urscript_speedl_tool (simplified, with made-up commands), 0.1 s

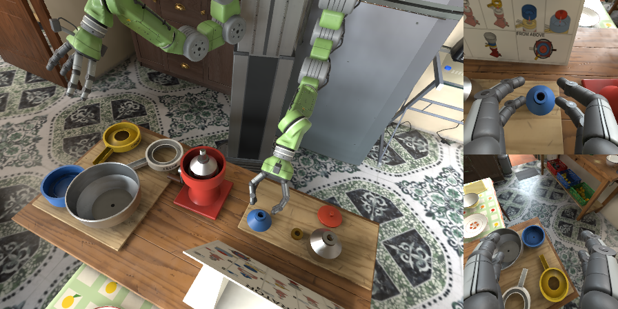R -428 447 624, -53 71 -47, -66 0 75, 126, tips 18 -74 147, 18 74 147, -18 74 147, -18 -74 147. L 138 703 405, -30 70 -65, -91 0 42, 51, tips 18 33 147, 18 -34 147, -18 -33 146, -18 33 146. Base. Camera 807, 4 76 65, 100 -5 0

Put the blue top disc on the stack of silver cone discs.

right: speedl(in_tool([0.000, 0.000, 0.000, 0.00, 0.00, 0.00]), a=5)
right: rq_move(0)
right: set_thumb([0.000, 0.000, 0.000])
right: set_index([0.000, 0.000, 0.000])
right: set_middle([0.000, 0.000, 0.000])
right: set_ring([0.000, 0.000, 0.000])
left: speedl(in_tool([-0.034, 0.005, 0.075, 0.00, 0.00, 0.00]), a=5)
left: rq_move(153)
left: set_thumb([0.000, 0.000, 0.000])
left: set_index([0.000, 0.000, 0.000])
left: set_middle([0.000, 0.000, 0.000])
left: set_ring([0.000, 0.000, 0.000])
set_base([0.000, 0.000, 0.00])
